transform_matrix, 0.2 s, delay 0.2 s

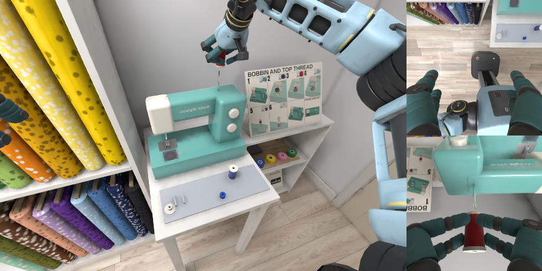R 638 -250 373, 54 1 -84, 0 100 1, 6, tips 19 -13 106, 19 10 104, -19 20 109, -19 -20 109. L 302 173 467, 0 0 -100, 0 -100 0, 112, tips 19 66 131, 19 -66 131, -19 -66 131, -19 66 131. Base. Head -18 42. Camera 133 -26 559, 71 -23 -67, -31 -95 0
right matrix: -0.842 -0.004 0.539 0.638 0.001 1.000 0.010 -0.250 -0.539 0.009 -0.842 0.373; gripper: 0.006; thumb: 0.019 -0.013 0.106; index: 0.019 0.010 0.104; middle: -0.019 0.020 0.109; ring: -0.019 -0.020 0.109
left matrix: 1.000 0.001 -0.001 0.302 0.001 -1.000 0.000 0.173 -0.001 0.000 -1.000 0.467; gripper: 0.112; thumb: 0.019 0.066 0.131; index: 0.019 -0.066 0.131; middle: -0.019 -0.066 0.131; ring: -0.019 0.066 0.131
base: 0.000 0.000 0.000
head: -0.315 0.733

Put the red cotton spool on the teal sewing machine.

right matrix: -0.849 -0.004 0.529 0.637 0.003 1.000 0.012 -0.249 -0.529 0.012 -0.849 0.362; thumb: 0.019 -0.012 0.105; middle: -0.019 0.009 0.102; ring: -0.019 -0.009 0.102
left matrix: 1.000 0.001 -0.001 0.302 0.001 -1.000 -0.001 0.173 -0.001 0.001 -1.000 0.467
head: -0.314 0.733
